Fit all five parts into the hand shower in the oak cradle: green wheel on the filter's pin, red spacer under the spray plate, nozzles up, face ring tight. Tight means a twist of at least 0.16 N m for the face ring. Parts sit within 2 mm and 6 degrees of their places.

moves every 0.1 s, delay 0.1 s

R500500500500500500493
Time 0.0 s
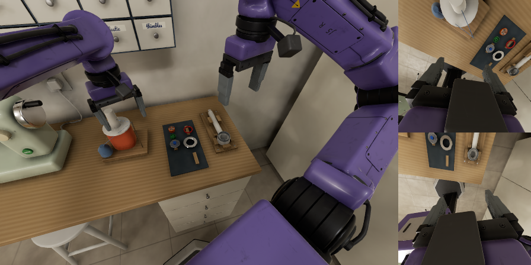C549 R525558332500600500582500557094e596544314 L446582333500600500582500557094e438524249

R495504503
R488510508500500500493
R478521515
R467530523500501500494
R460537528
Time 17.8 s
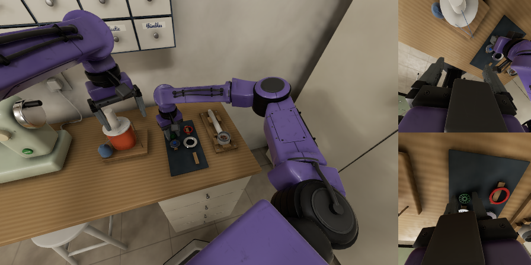C549 R470636363500600500583500556036e550566341 L446582333500600500582500557094e439524249

hold
R500500500500500500487
hold
hold
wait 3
R501490500
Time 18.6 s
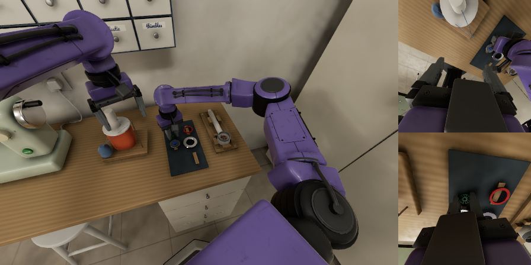C549 R470636363500600500583500556026e550566341 L446582333500600500582500557094e439524249

R503479499
R512465498
R524459497e527484495
R539465495e541489493
R550476494e549497491
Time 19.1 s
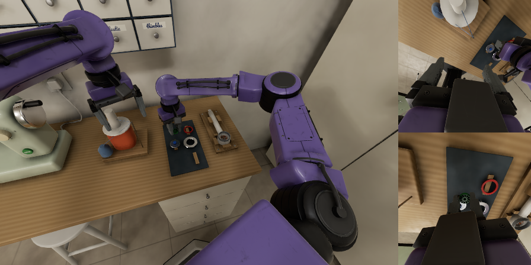C549 R475625363500600500583500556026e554561340 L446582333500600500582500557094e439524249

R558488493
R561495493
R562499493
R562500492
R562501492
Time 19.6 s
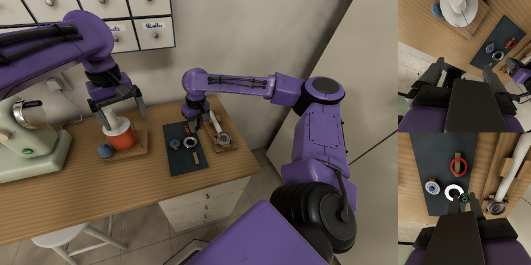C549 R499620360499600501583500556026e577562334 L446582333500600500582500557094e438524249

R561502492
R555503493
R547505494
R534506496
R523507497
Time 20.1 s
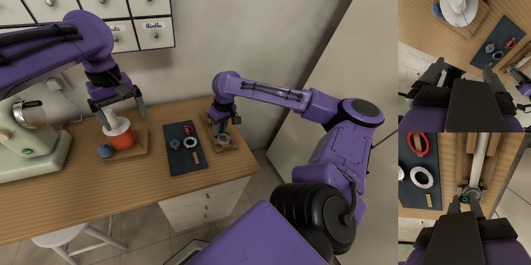C549 R524621357499600500583501556026e599571320 L446582333500600500582500557094e438524249

R512506498
hold
hold
hold
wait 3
R500504500
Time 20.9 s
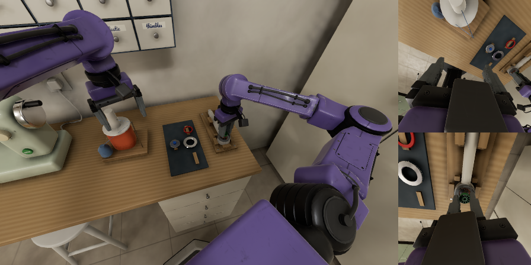C549 R527623357500600500583500556026e601572319 L446582333500600500582500557094e439524249

R499508500
R499510500
R499508500
R500504500
hold
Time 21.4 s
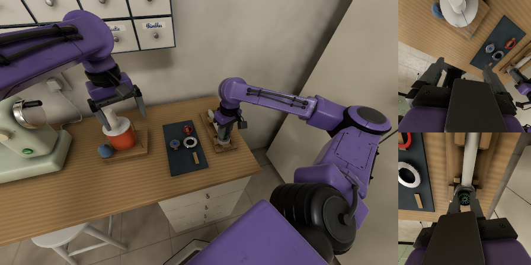C549 R527626357500600500583500556026e601573319 L446582333500600500582500557094e439524249

hold
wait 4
R500500500500500500506
hold
hold
hold
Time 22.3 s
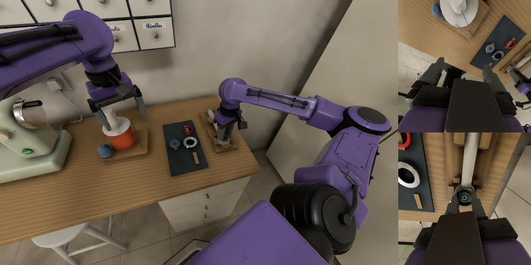C549 R527626357500600500583500556032e601573319 L446582333500600500582500557094e439524249

hold
hold
R496490501
R490481503500500500504
R473477511
R456482518500500500509e462479531
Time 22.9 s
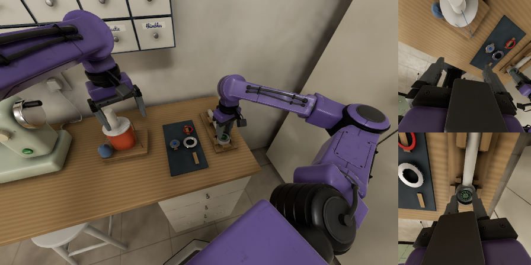C549 R525623358500600500583500556036e600572319 L446582333500600500582500557094e438524249

R442489524
R436496525500500500508
R435502525
R438508524501500501506
R448517521e448499520
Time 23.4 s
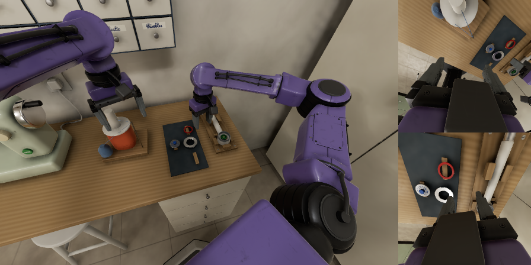C549 R501619367501600499583500555059e580562333 L446582333500600500582500557094e439524249

R460525517e460507514
R476527510e475511509
R488523505
R496514502
hold
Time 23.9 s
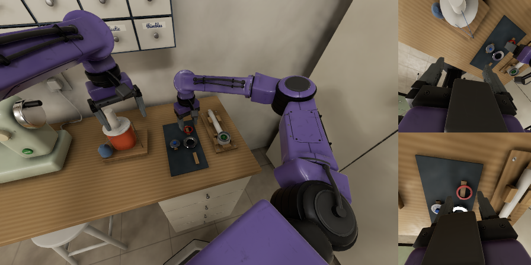C549 R487629372500600500583500555058e564564339 L446582333500600500582500557094e439524249

R500502500500500500500
hold
hold
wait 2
R500505500500500500497
R500510500500500500494
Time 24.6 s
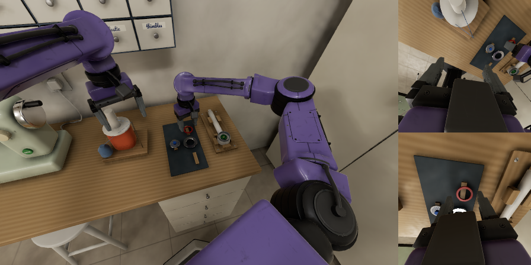C549 R487630373500600500583500555058e563564339 L446582333500600500582500557094e438524249

R500513500
R500512500
R500508500
R500505500
hold
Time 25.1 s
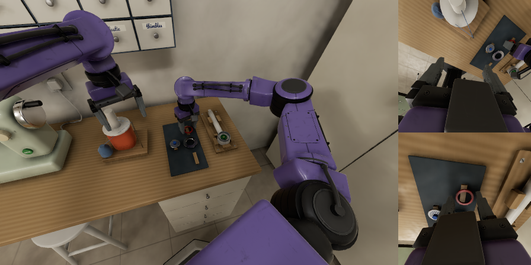C549 R487634373500600500583500555052e563566339 L446582333500600500582500557094e439524249

R500501500
hold
R500500500500500500487
hold
hold
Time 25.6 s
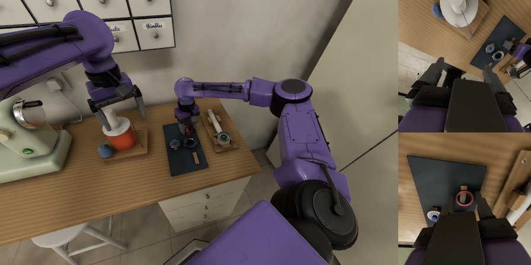C549 R487635373500600500583500556043e563566339 L446582333500600500582500557094e439524249

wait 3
R501489499
R504477498
R516464493e519491494
R531461487
R546469481
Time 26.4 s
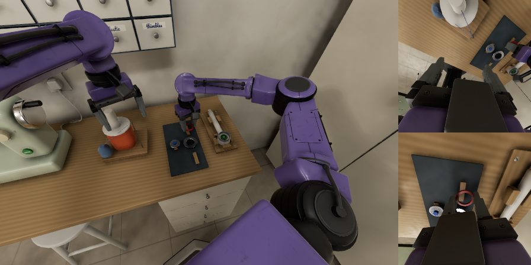C549 R489629372500600500583500556043e565564338 L446582333500600500582500557094e439524249

R557481477
R562492474
R563498474
R558502476
R550505479
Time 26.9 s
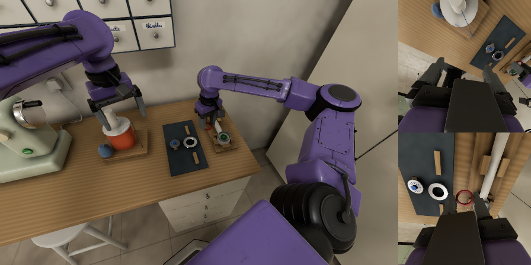C549 R511620363499600501583500556043e588565329 L446582333500600500582500557094e438524249

R536507484
R524508489
R512506494
hold
hold
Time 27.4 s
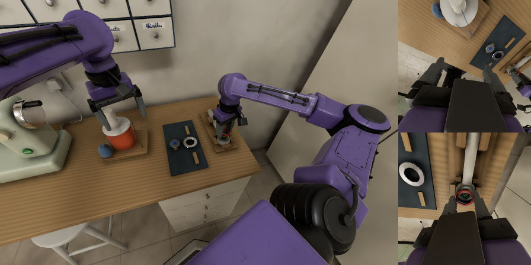C549 R526622357500600500583500556043e601572319 L446582333500600500582500557094e438524249

hold
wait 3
R500503500
R501507500
R501509500
R501508501
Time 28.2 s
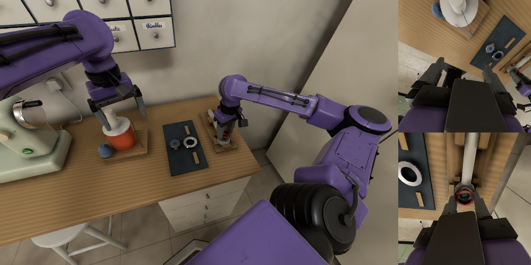C549 R527624357500600500583500556043e601572319 L446582333500600500582500557094e439524249

R500506500
hold
hold
hold
R500500500500500500510
R500500500500500500506
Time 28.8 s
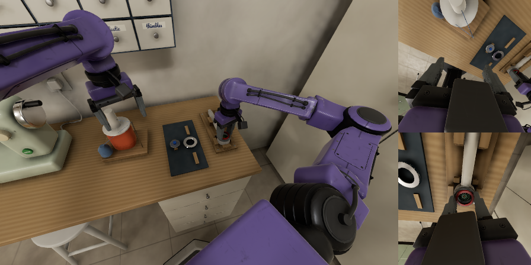C549 R527626357500600500583500556043e601573319 L446582333500600500582500557094e439524249

hold
hold
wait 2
R497491499
R490482499
R473478497
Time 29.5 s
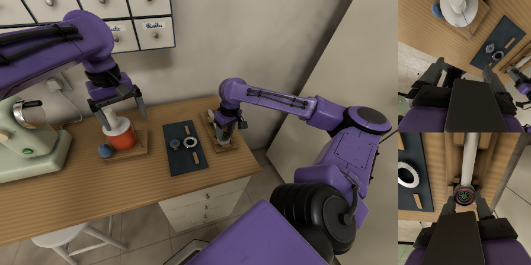C549 R527626357500600500583500555049e601573319 L446582333500600500582500557094e438524249

R454481496
R441489494e458477532
R435495493500500500503e452479532
R434499492e446482530
R434500492e444483526
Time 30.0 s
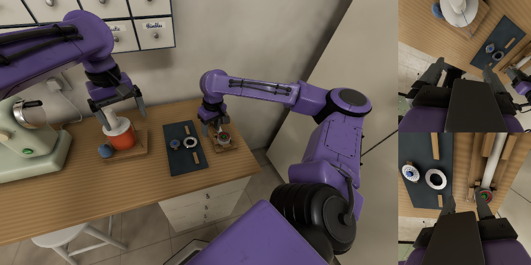C549 R509619355501600500583500555052e588565329 L446582333500600500582500557094e439524249

R434502493e442485522
R435505493e442489518
R443512494e448497514
R454517495
R471520497
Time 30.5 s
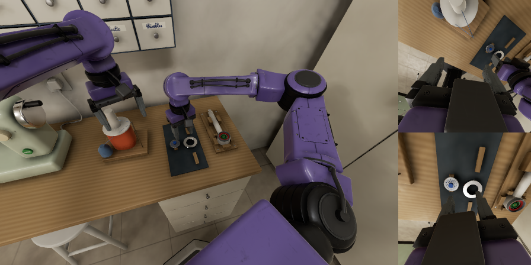C549 R482620352501600500583499555052e564559338 L446582333500600500582500557094e439524249

R484518499
R494512500
hold
R500502500
hold
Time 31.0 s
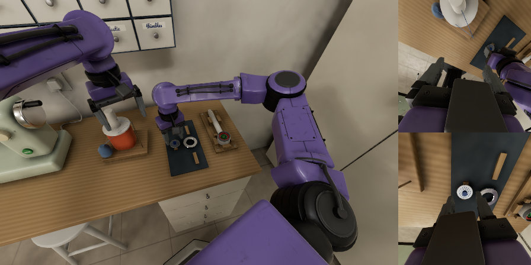C549 R474627351500600500583500555052e556560339 L446582333500600500582500557094e439524249

hold
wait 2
R500505500500500500486
R500511500500500500472
R501514500
R501513500
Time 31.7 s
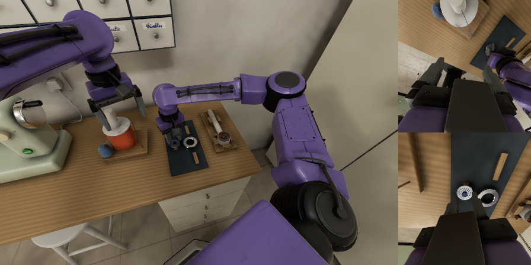C549 R474628351500600500583500556023e556561340 L446582333500600500582500557094e439524249

R500509500
R500506500
R500503500
hold
hold
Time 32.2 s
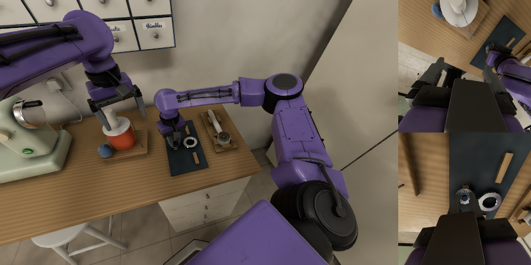C549 R474632351500600500583500555024e556562340 L446582333500600500582500557094e439524249

R500500500500500500486
hold
hold
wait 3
R500489500
R504478500e506493498
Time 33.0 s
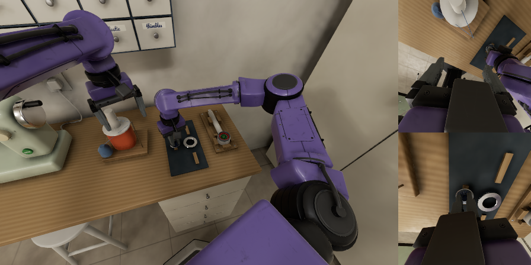C549 R474633351500600500583500555013e556563340 L446582333500600500582500557094e439524249

R516465501e519489495
R532462503e534490492
R549468505e547495488
R560480506e556502484
R566492506e560511480
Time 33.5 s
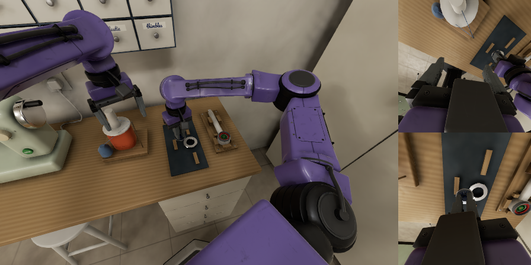C549 R483620353499600500583500555013e566559338 L446582333500600500582500557094e439524249

R567497506e558516477
R568500506
R567501506
R561503505
R552505504
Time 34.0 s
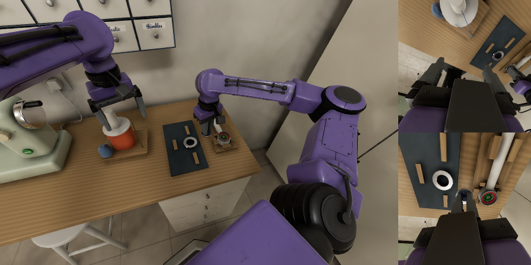C549 R511618355499600500583501555013e590566328 L446582333500600500582500557094e438524249

R538506503
R526508502
R513506501
hold
hold
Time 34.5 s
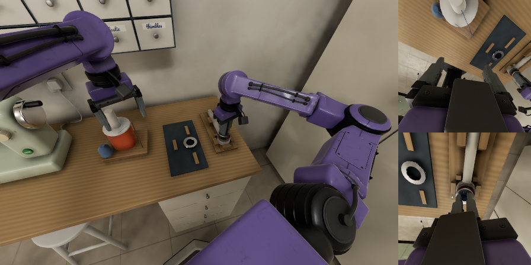C549 R526621357500600500583500555013e601572319 L446582333500600500582500557094e438524249

hold
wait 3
R500505500
R501509500
R501512500
R500510500
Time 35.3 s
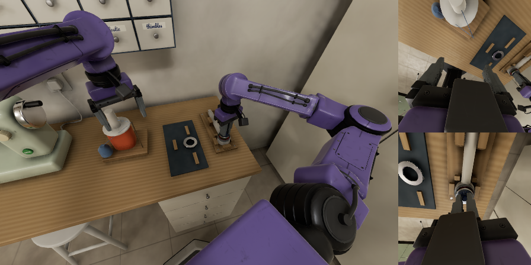C549 R527623357500600500583500556013e601572319 L446582333500600500582500557094e439524249

R500508500
hold
hold
R500501500
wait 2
R500501500500500500510
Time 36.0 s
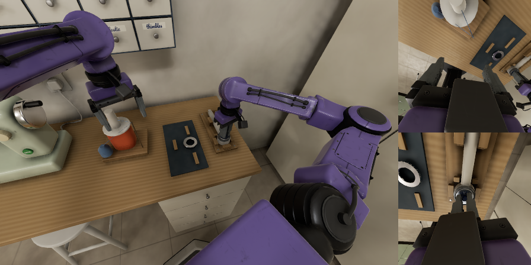C549 R527625357500600500583500556013e601573319 L446582333500600500582500557094e438524249

hold
hold
hold
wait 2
R499490500
R494480499500500500508
